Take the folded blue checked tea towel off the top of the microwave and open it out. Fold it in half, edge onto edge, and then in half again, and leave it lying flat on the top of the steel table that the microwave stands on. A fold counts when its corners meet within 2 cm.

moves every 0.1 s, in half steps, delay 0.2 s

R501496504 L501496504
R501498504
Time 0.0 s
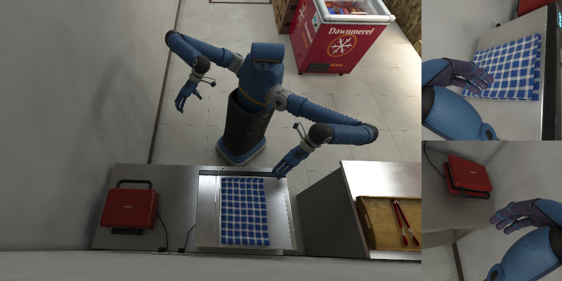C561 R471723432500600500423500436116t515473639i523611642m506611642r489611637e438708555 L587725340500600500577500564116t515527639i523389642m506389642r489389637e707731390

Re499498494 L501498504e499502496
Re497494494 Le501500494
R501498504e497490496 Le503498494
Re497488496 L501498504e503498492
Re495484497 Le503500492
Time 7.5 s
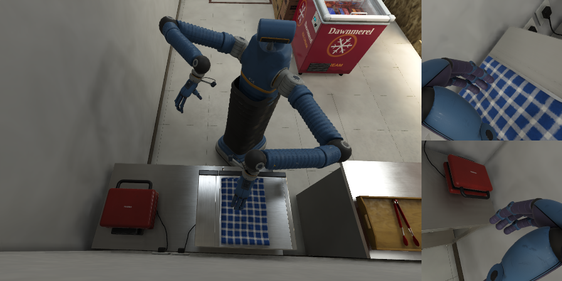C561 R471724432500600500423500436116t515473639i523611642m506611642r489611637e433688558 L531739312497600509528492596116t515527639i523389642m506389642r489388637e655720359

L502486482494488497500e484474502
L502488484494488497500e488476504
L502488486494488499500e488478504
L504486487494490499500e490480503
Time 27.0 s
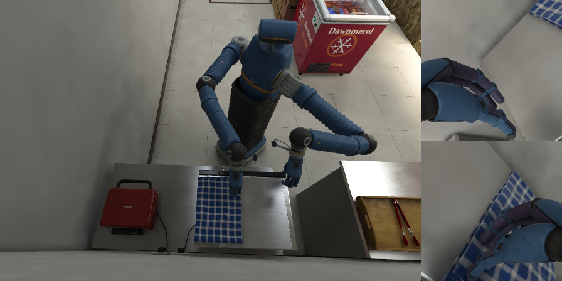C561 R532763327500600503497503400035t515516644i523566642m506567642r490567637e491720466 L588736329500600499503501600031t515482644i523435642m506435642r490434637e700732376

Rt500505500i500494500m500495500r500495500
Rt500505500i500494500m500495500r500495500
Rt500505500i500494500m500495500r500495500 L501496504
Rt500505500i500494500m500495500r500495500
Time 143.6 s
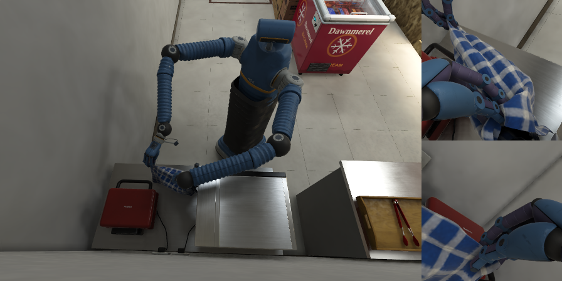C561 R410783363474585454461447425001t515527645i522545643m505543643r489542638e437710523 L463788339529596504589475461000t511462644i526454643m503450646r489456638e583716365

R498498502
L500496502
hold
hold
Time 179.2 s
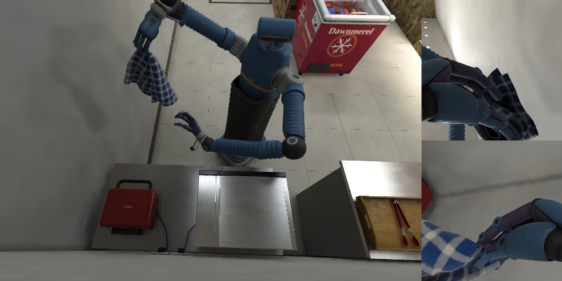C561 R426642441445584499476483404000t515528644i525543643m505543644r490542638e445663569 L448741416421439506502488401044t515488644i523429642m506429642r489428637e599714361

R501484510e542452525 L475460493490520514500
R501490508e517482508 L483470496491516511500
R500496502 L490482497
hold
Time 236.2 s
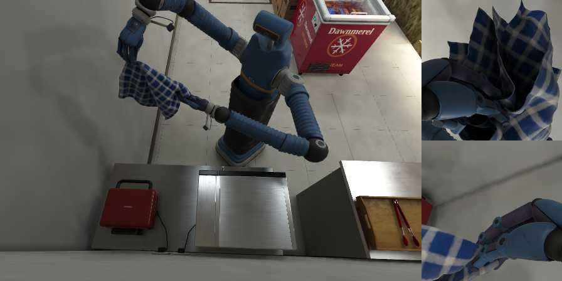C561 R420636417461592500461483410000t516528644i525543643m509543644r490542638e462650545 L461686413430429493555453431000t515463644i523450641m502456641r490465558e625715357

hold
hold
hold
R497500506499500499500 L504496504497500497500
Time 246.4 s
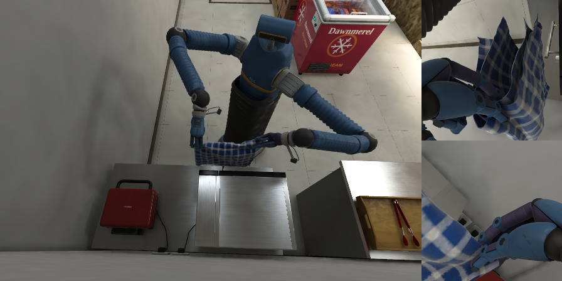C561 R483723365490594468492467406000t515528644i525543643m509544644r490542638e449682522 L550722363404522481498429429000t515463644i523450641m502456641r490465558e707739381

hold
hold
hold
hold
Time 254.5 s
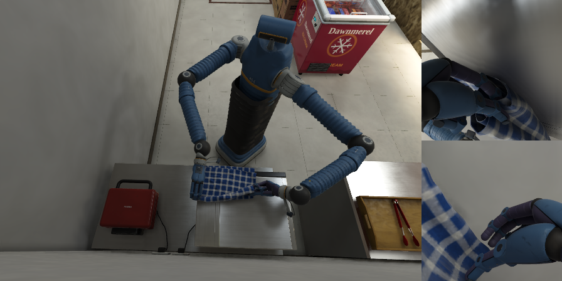C561 R482758314484577438495437423045t515511644i523572642m506571642r489572637e461729486 L549756313403523487494433426000t515462644i523449642m501457641r490465558e697734374

L500492511517496494500
R500492504 L499492509518496496500
R501490504 L499494509516496496500e487488494
R501486504 L502494510516496496500
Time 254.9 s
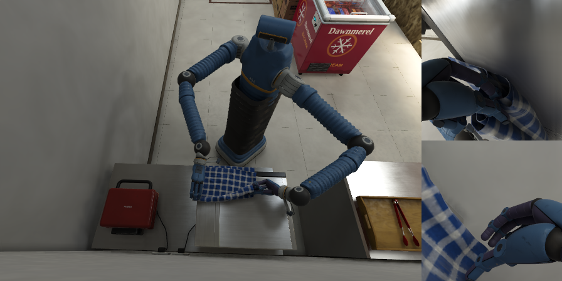C561 R481758314484577438495437423045t515512644i523571642m506571642r489573637e461729486 L549755314405528487494444417000t515462644i523449642m501457641r490465558e695733373

R502484506 L502490510516496496500
R500476506 L501494508509498496500
R500466504
R500452504 L501496502500500500500
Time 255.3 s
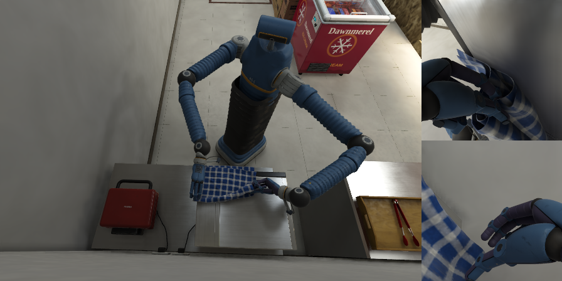C561 R482756314484577438495437423045t515512644i523571642m506571642r489573637e461728486 L549755316406533488496456410000t515462644i523449642m501457641r490465558e695732373

R501442504
R501434504
R501430508
R494436536503500501500
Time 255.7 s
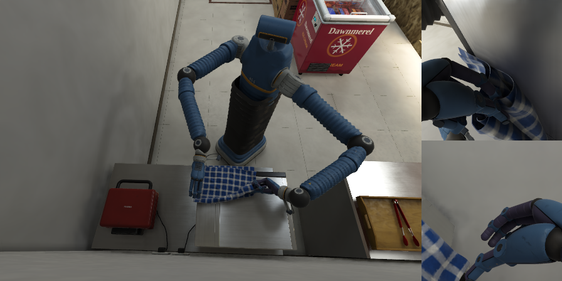C561 R481747314484577438495437423045t515512644i523571642m506571642r489573637e461721486 L549755316407534489496458410000t515462644i523449642m501457641r490465558e694731373

R487446567506502500500
R480446589506504498500
R481446597507504497500 L498494507
R481448599508504499500
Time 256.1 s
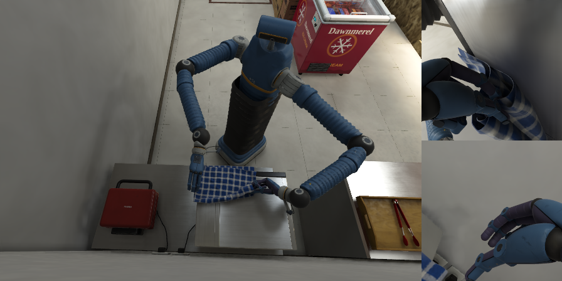C561 R480735320483578440495438421045t515512644i523571642m506571642r489573637e459710492 L550755315407534489496458410000t515462644i523449642m501457641r490465558e694731372

R484450600508504499500
R484458604506504500500 L503498501
R482464607504504500500
R483470609503504501500
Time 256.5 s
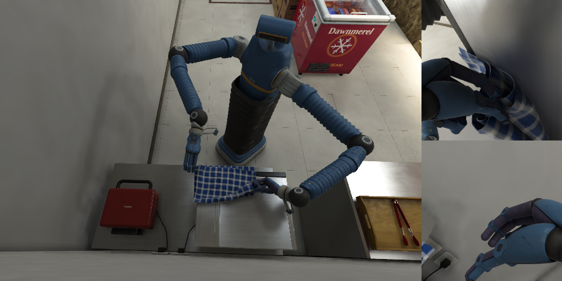C561 R476725339482580443492442419045t515512644i523571642m506571642r489573637e449700509 L549755316407534489496457410000t515462644i523449642m501457641r490465558e694731373

R483474609503504501500
R482474611503504501500 L501494504
R483474609503504501500
R484476604503504501500e478482579
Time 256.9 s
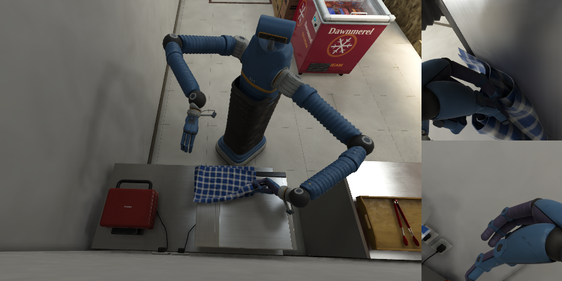C561 R472718364479582446490443418045t515512644i523571642m506571642r489573637e439694528 L549755316407534489496458410000t515462644i523449642m501457641r490465558e694731372

R486478595502504499500e484482572
R490482576502504499500
R491488557
R495492532
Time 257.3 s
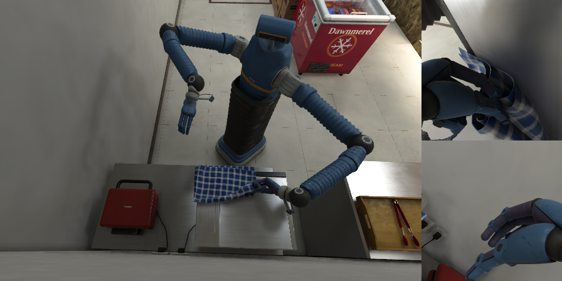C561 R468713386477582447488444418045t515512644i523571642m506571642r489573637e434691548 L550755316407534489496457410000t515462644i523449642m501457641r490465558e694732373

hold
hold
hold
R502496506
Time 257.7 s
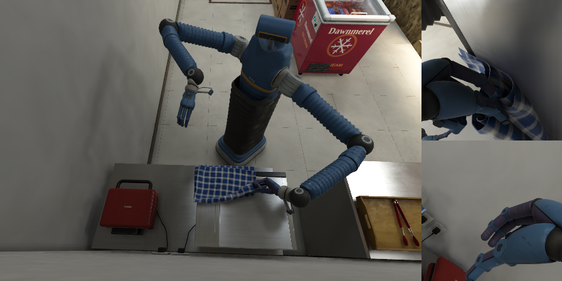C561 R467712393477582448487444418045t515512644i523571642m506571642r489573637e432690554 L550755316407534489496457410000t515462644i523449642m501457641r490465558e694732372

L500494506
L498494507
R500496506 L498494507
R500496506
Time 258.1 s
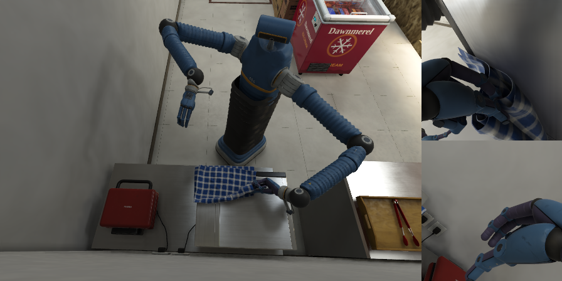C561 R467712393477582448487445418045t515512644i523571642m506571642r489573637e432690554 L549755316407534489496458410000t515462644i523449642m501457641r490465558e694732372

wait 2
R501496504 L501496504
hold
R506498504499500496500
R510502505498500490500e500504489
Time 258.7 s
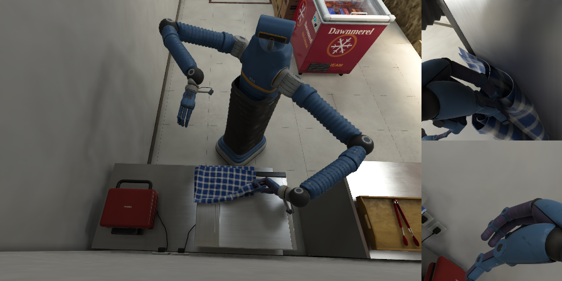C561 R467712393477582448487445418045t515512644i523571642m506571642r489573637e432690555 L549755316407534489496458410000t515462644i523449642m501457641r490465558e694732373

R516506503498500484500e501502491
R520506503499498479500e501504491
R527508503496498474500e498510490
R531508503496498467500e498510490
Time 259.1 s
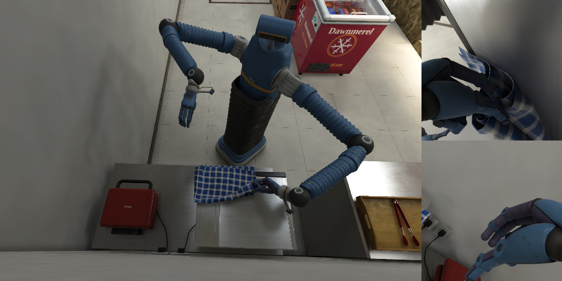C561 R470714393484584447482445418045t515512644i523571642m506571642r489573637e432690555 L549755316407534489496457410000t515462644i523449642m501457641r490465558e694731373

R536510504499500462500e498508490
R540510504499500458500e498512488
R544508505499500451500e496514491
R550506507499500445500e497512493
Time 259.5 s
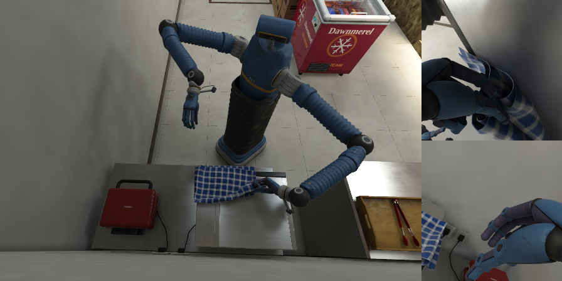C561 R479716393506584446469450419045t515512644i523571642m506571642r489573637e432691555 L549755316407534489496457410000t515462644i523449642m501457641r490465558e694732373

R552504508500500442500e495514493
R553500510502502437500e495516491
R553496510504502432500e495518491
R551492511505502428500e495518493
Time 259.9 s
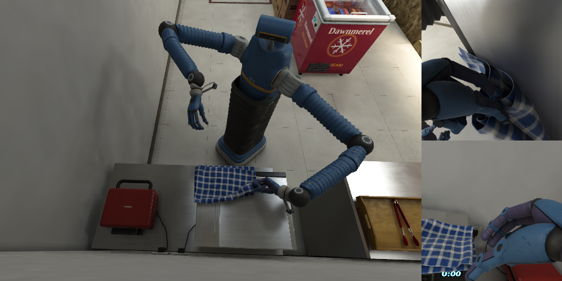C561 R491718394539575446451466419045t515512644i523571642m506571642r489573637e431694555 L549755316407534489496457410000t515462644i523449642m501457641r490465558e694732373

R549486511505504423500e495520493
R545482513510506419500e495518493
R541478512513506416500e495520491
R537474512515506413500e495520491
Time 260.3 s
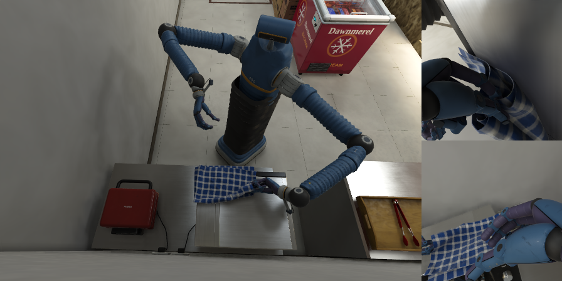C561 R502715395568550447440496420045t515512644i523571642m506571642r489573637e429697555 L549755316407534489496458410000t515462644i523449642m501457641r490465558e694732373

R530472512516506413500e495522491
R523470511519506409500e495522491
R514470510523504406500e495524491
R505472509524504405500
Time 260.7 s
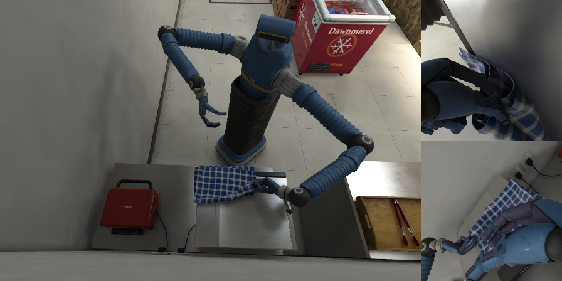C561 R512707397584500446452547426045t515512644i523571642m506571642r489573637e428701555 L549755316407534489496457410000t515462644i523449642m501457641r490465558e694732373

R498474507526504405500
R492478507528504404500
R485484506530504403500
R481488505530502403500
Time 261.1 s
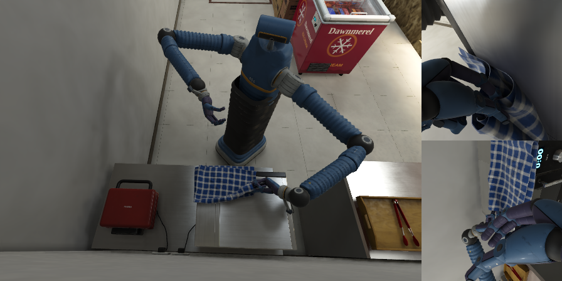C561 R511699397565456438497580440045t515512644i523571642m506571642r489573637e427705556 L549755316407534489496458410000t515462644i523449642m501457641r490465558e694732373

R477494502532500403500e491538493
R471502502532500403500e493536492
R471506502530500403500e493532494
R471514502528498404500e493532494
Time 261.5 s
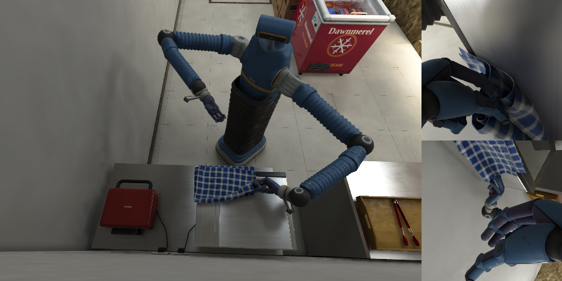C561 R504697396524439424555573458045t515512644i523571642m506571642r489573637e426708557 L549755316407534489496457410000t515462644i523449642m501457641r490465558e694732373

R471518502527498407500e495528493
R471520502528498408500e495530493
R474524504524496410500e495530493
R476526505523496412500e494530496
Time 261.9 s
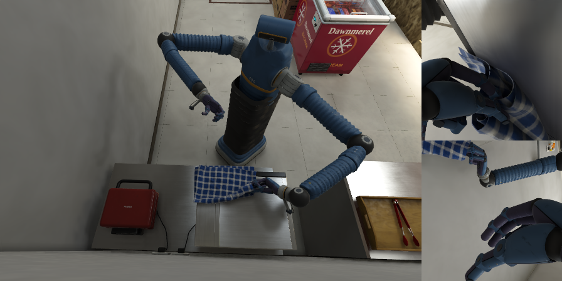C561 R495702395484455412592526470045t515512644i523571642m506571642r489573637e424713557 L549755316407534489496457410000t515462644i523449642m501457641r490465558e694732373

R479528506522496415500e496524495
R481528507519498418500e496524495
R481530507516500423500e498520494
R483530506515500426500e498520494
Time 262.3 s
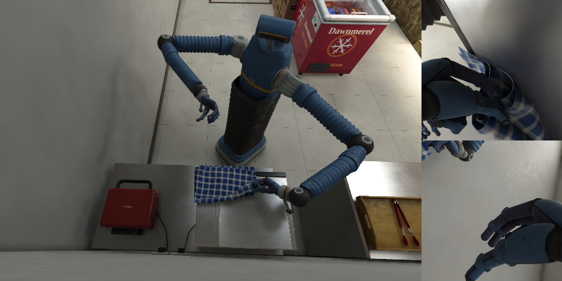C561 R489710395467488406591469472045t515512644i523571642m506571642r489573637e423718558 L549755316407534489496457410000t515462644i523449642m501457641r490465558e694731373

R486528507512500429500e498520494
R486524509511500434500e499516496
R488524509509500439500e497518497
R488522509509502443500e498518494
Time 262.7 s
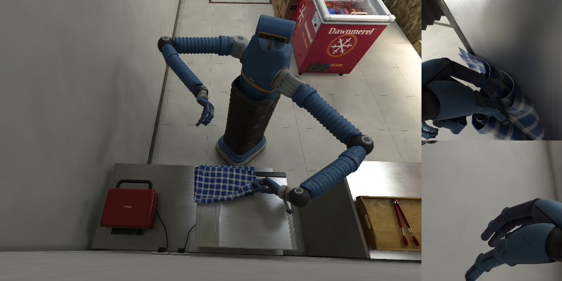C561 R486719396469516406562429467045t515512644i523571642m506571642r489573637e423721559 L549755316407534489496458410000t515462644i523449642m501457641r490465558e694732373

R490520508506502449500e500510494
R493520509506502453500e500514494
R495516508504502460500e500514494
R495512508504504464500e500508494
